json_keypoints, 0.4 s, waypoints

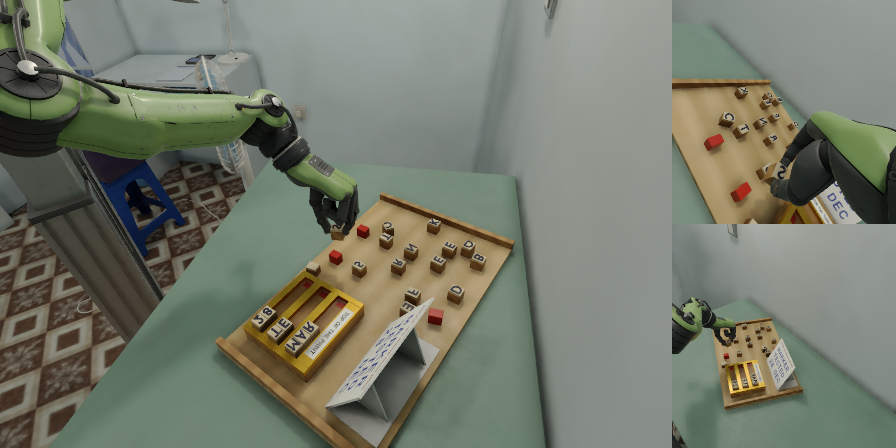R 291 -474 926, -10 -13 -99, 67 -74 3, 7, tips 15 30 124, 15 62 125, 7 44 64, -10 42 56. Base. Camera 46 -919 1361, 37 67 -64, 84 -54 -8
{"arm": {"points": [303.2, -458.0, 1044.0, 281.9, -463.6, 925.3, 300.4, -483.8, 926.1], "thumb": [15.2, 30.4, 124.1], "index": [15.4, 61.8, 125.3], "middle": [6.9, 43.9, 63.8], "ring": [-9.9, 42.3, 56.1]}, "base": [0.0, 0.0, 0.000]}

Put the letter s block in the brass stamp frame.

{"arm": {"points": [213.4, -511.8, 1052.4, 196.3, -518.7, 933.4, 205.1, -536.6, 934.9], "thumb": [17.0, 47.0, 118.8], "index": [18.5, 45.2, 119.4], "middle": [6.9, 44.9, 63.1], "ring": [-9.9, 42.8, 55.5]}}
